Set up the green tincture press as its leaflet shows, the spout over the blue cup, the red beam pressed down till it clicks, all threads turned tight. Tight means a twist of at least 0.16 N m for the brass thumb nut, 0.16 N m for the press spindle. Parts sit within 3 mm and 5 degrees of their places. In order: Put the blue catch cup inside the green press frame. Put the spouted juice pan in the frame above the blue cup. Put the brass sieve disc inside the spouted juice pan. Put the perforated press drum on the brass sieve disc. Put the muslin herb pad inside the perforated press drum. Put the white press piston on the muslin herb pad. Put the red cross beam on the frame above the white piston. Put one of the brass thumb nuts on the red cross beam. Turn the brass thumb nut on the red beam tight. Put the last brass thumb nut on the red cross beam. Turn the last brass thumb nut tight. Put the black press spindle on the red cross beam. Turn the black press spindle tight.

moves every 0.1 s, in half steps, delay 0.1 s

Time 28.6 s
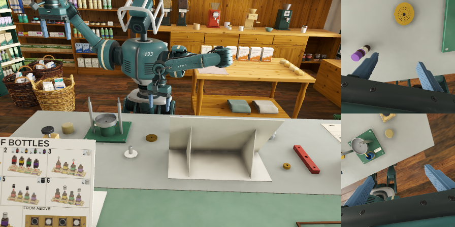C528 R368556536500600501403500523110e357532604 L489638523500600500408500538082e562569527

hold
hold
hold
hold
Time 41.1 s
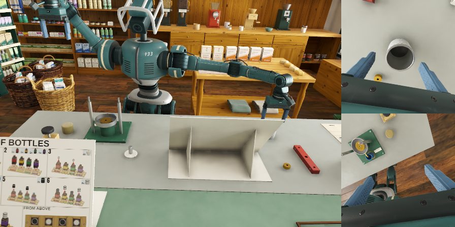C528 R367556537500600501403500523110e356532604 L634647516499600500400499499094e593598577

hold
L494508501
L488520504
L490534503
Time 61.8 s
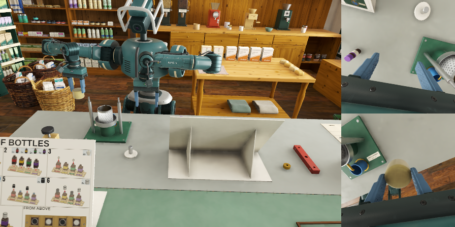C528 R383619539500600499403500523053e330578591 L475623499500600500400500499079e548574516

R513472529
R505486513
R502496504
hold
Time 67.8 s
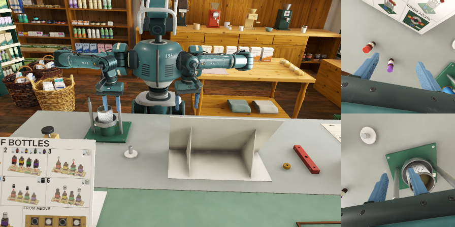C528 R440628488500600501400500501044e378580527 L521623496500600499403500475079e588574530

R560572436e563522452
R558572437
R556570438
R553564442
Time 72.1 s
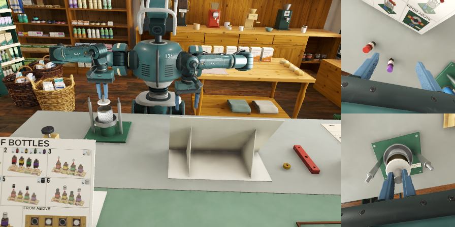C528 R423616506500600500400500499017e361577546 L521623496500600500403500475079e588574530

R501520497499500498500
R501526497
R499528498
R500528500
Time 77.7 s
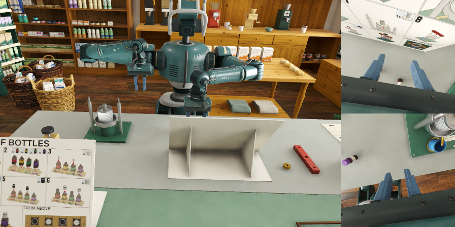C528 R468614528500600500400500500028e399577554 L535634477500600500400500498056e599580514

B500537500
B500537500
B500538500
B500539499
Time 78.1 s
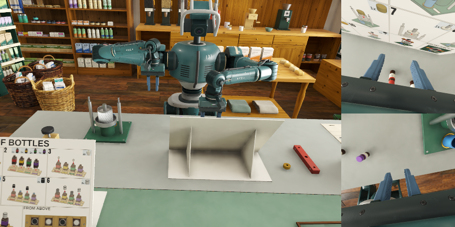C528 R484614528500600500400500500028e415577554 L551634477500600500400500498056e615580515

B500540499
B500540500
B500541500
B500541500
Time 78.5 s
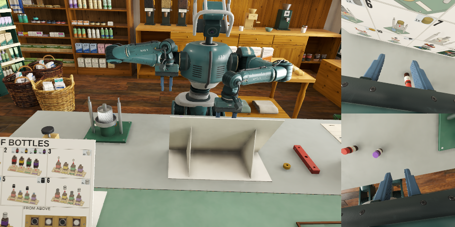C528 R501614528500600500400500500028e433577554 L568634477500600500400500498056e633580515

B499541500
B499541500
B500541500
B500541500
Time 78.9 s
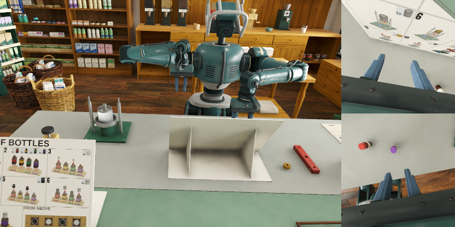C528 R519614529500600500400500500028e451577555 L586634477500600500400500498056e650580515

B500541500
B500541499
B500540499
B500540500
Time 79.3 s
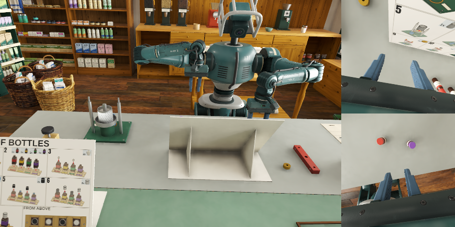C528 R537614529500600500400500500028e468577555 L603634477500600500400500499056e668580515

B500539500
B500538500
B500537500
B500536500
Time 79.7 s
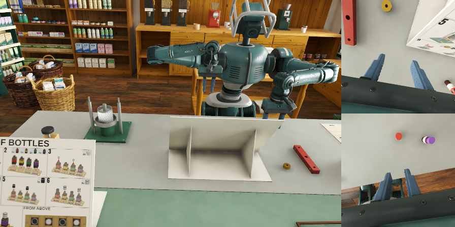C528 R553614529500600500400500500028e485577555 L620634478500600500400500498056e684580515

B500536500
B499535500
B499533500
B500531500
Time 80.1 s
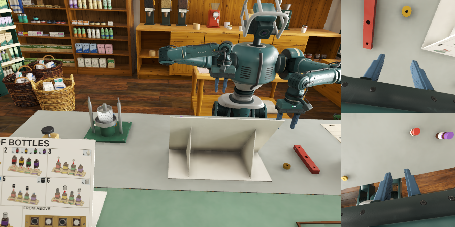C528 R568614529500600500400500500028e499577556 L635634478500600500400500498056e699580516

B500530500
B500529500
B500528500
B500526499
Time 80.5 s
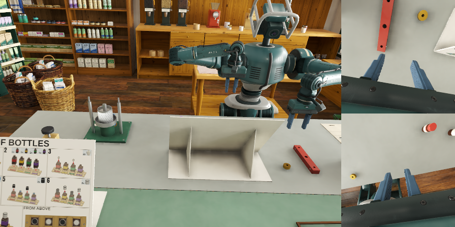C528 R581614529500600500400500500028e512577556 L647634478500600500400500498056e712580516

B500524499
B500522500
B500520500
B500519500
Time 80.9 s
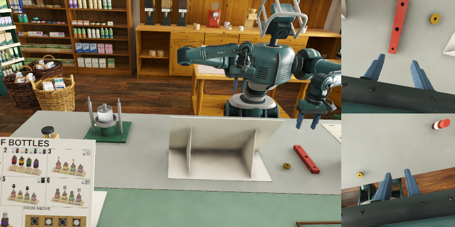C528 R590614529500600500400500500028e522577556 L657634478500600500400500499056e721580516

B500517500
B500515500
B500513500
B500511500
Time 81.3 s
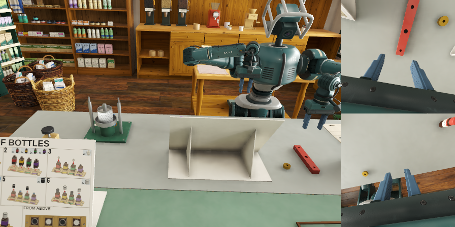C528 R597614530500600500400500500028e528577556 L663634478500600500400500499056e728580516

B500509500
B500506500
B500504500
B500502500
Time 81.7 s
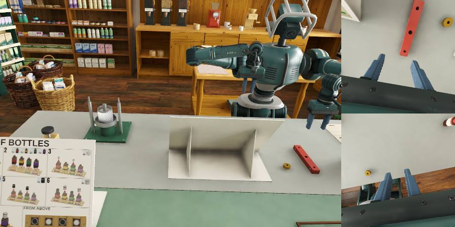C528 R600614530500600500400500500028e531577556 L666634478500600500400500499056e731580516

hold
hold
hold
L494514492
L489530483
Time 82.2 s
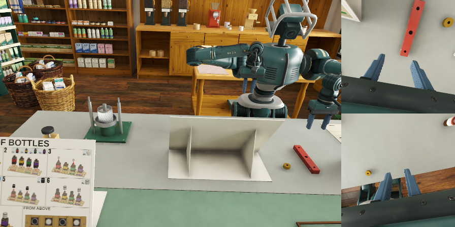C528 R600614530500600500400500500028e531577556 L666635478500600500400500499056e730580515

L480556470
L471574456
L465584453
L468580454
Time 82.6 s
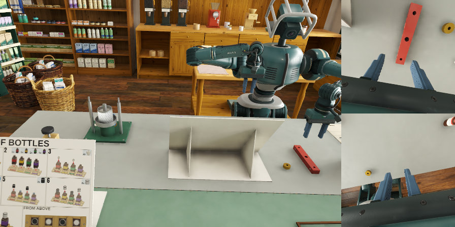C528 R600614530500600500400500500028e531577556 L662648471500600501400500499056e721589513

L475562463
L484540477
L492520488
hold
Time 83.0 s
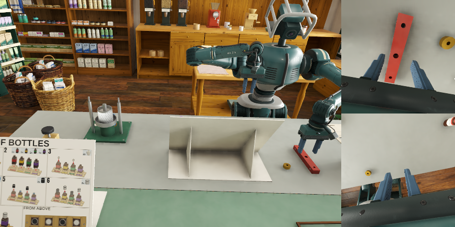C528 R600614530500600500400500500028e531577556 L657659464500600501400500499056e713595513

hold
hold
L505506502
L512516505498502501500e518502500
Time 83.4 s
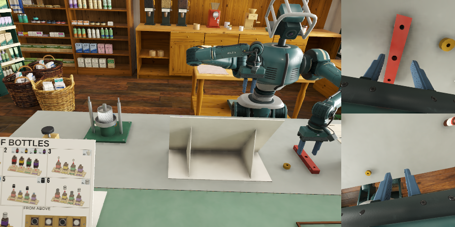C528 R600614530500600500400500500028e531577556 L657660464500600500400500499056e713595513

L512530505e516506501
L506536504500500500460
L501532502500500500460
L500524500500500500460
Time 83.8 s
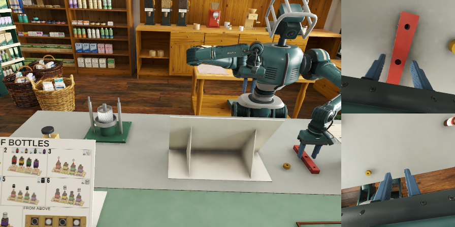C528 R600614530500600500400500500028e531577556 L659667465500600500400500499045e715598513

L500514500500500500460
L499504498500500500464
hold
hold
R509506487500496500528 L500484500
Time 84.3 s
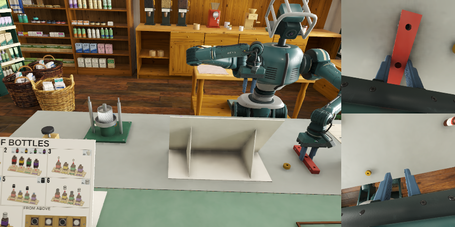C528 R600614530500600500400500500028e531577556 L659669465500600500400500499030e715599513

R520512468500490500500 L502466504
R534520443500482500500 L514440511
R546526423500478500500 L531424525
R554532412500474500500 L548424541e576452509
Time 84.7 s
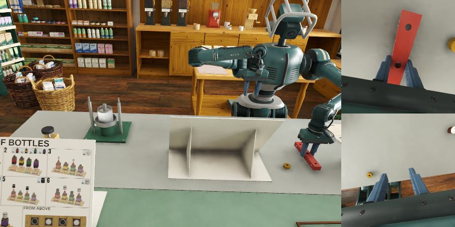C528 R605617521500600501400500491055e538577546 L661660467500600499400500499030e721593513

R555532409498472501500 L562434556e589454516
R554532408498472501500 L570442563e592462523
R556532407497472499500 L574448566e591468530
R556534407499472498500 L575452565e590472537
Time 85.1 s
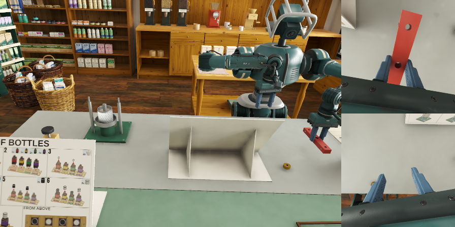C528 R617624501499600501404500471056e551578531 L674646478500600499400500499030e741584518

R556534407499472498500 L574452566e583476541
R554534408497472499500 L571452565e579480545
R550538408497472499500 L568454560e571480547
R540546406497472499500 L553464547
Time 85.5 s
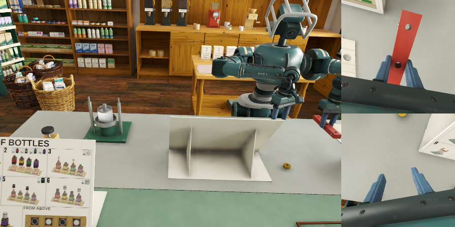C528 R629631482500600501413500452056e567582520 L689636492499600499400499499030e758580527

R529556407498472501500 L533476530
R514566412498472501500 L514490515
R501574417497472499500 L504496504
R486580424497474499500e548540485
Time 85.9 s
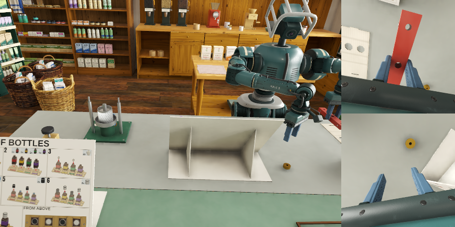C528 R634644463500600501424500435056e581590514 L695632498499600499400499499030e762579531

R478578435497474499500e546536488
R478560453497480499500
R483540471497488499500
R490518485498494501500
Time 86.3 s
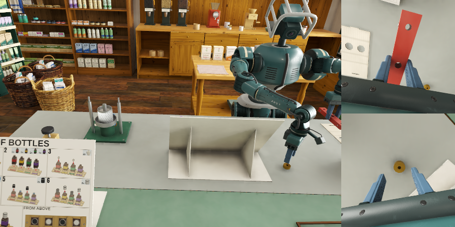C528 R630659451500600501436501423056e589596513 L695632498499600500400499499030e762579531

hold
R499500498
hold
hold
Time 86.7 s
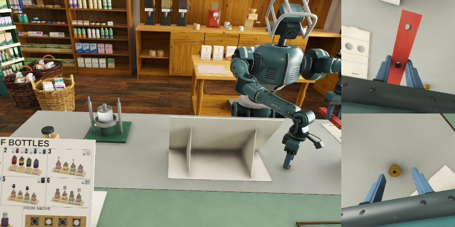C528 R629660449500600500437500422056e589597513 L695632498499600500400499499030e762579531

R504506507
R508514512
R507526510499500498500
R503532505499500498460
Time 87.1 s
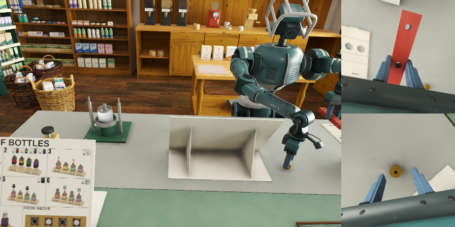C528 R631662451500600500437500422056e588598513 L695632498499600500400499499030e762579531

R501530502500500500460
R501522502500500500460
R503512501500500500460
R500504500500500500463
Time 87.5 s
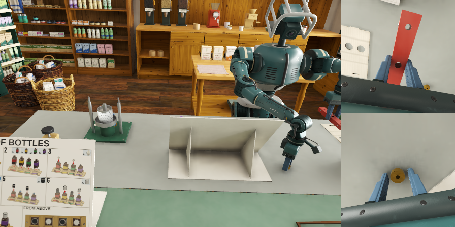C528 R631668452500600500437500422032e589601513 L695632498499600500400499499030e762579531

hold
hold
R500484500
R499462503
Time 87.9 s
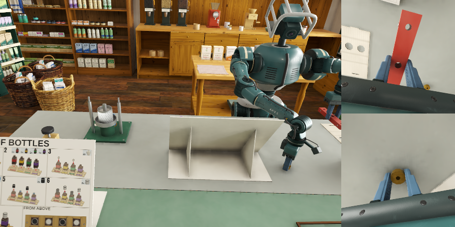C528 R631667451500600500437500422029e589600513 L695632498499600500400499499030e762579531

R501432515
R500416531e460450505
R498418550
R492432569 L498496501500502500500
